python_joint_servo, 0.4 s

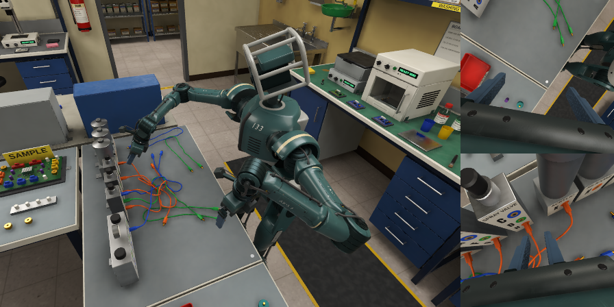R joints 85 48 -91 95 58 -74 68, 591 -266 132, 49 -14 -86, -26 -97 1, 27. L joints 81 83 -50 122 114 -103 -24, 332 316 292, 9 -24 -97, -93 -36 1, 110. Torso joints 456. Base. Camera 573 781 940, -34 -71 -62, -91 41 3
right.servo_j([1.489, 0.832, -1.584, 1.666, 1.008, -1.283, 1.187])
right.gripper.move(0.027)
left.servo_j([1.409, 1.443, -0.874, 2.133, 1.983, -1.794, -0.415])
left.gripper.move(0.110)
torso.move(0.456)
base.move(0.000, 0.000, 0.000)

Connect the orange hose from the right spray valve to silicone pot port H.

right.servo_j([1.535, 0.828, -1.592, 1.742, 1.022, -1.637, 1.750])
left.servo_j([1.413, 1.440, -0.872, 2.131, 1.985, -1.800, -0.411])
torso.move(0.454)
